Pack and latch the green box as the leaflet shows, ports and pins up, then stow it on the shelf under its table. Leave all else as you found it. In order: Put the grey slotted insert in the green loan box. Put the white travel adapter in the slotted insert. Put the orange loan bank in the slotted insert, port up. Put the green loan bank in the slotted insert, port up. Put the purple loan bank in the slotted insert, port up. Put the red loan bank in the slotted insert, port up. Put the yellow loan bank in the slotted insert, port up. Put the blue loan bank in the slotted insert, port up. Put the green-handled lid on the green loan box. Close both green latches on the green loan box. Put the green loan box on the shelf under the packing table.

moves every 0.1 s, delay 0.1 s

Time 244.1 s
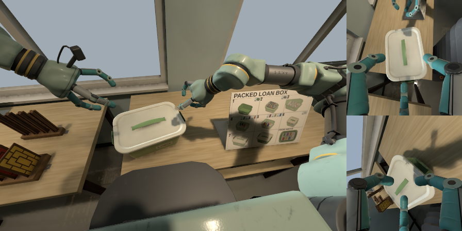C549 R514591344450579536524552418048t500468633i528516633m472516633e612548311 L447566321557579525563479425092t500554646i546473647m453473647e367526254 E491549

R503502501482527519500 L460500489530520509500t500509500i508496500m492496500
R505504502474538527500 L448506485542527515500
R505504503470542530500 L450514484546530519500
R506505503467542531500 L461527485547530523500
R507506505465542531500e513528486 L473540488547529525500
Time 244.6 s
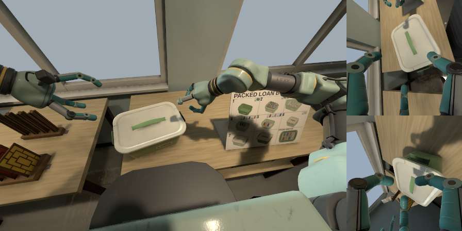C549 R515592345443574536478528407048t500468633i528516633m472516633e616556309 L433568317554573542539522411109t500563646i554469647m446469647e360536239 E491549

R507506505464541531500e511526486 L485552489547528528500
R507506505463539530500e510525486 L493559490546526529500
R506505504463536529500e508522487 L499561489541523529500
R506506503463533527500 L502559489536519527500
R505506503462531527500 L503557491528514522500
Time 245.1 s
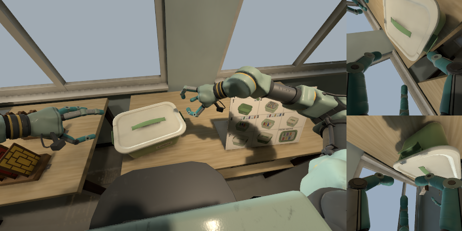C549 R517594347433566534434468433048t500468633i528516633m472516633e621566303 L426589315548559564491577436110t500563646i554469647m445469647e357552221 E491549

R505508503461532527500 L503555493519510515500
R506510504460533528500 L503544495
R506513504459534529500 L503528496
R505520503464530526500
R504531502471523520500
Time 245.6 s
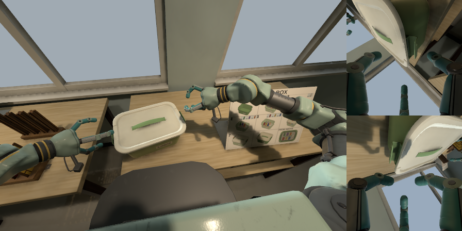C549 R519598349425557532438422493048t500468633i528516633m472516633e624575297 L427607313546553571471585456110t500563646i554469647m445469647e357557219 E491549

R503532501481515513500
hold
R501511499
hold
hold
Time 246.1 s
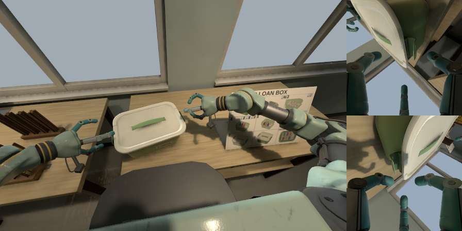C549 R519607349422553533451415521048t500468633i528516633m472516633e625583293 L427608313546553571471585456110t500563646i554469647m445469647e356557219 E491549

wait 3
R500499499 L500498499
R499499499
L499498499
hold
hold
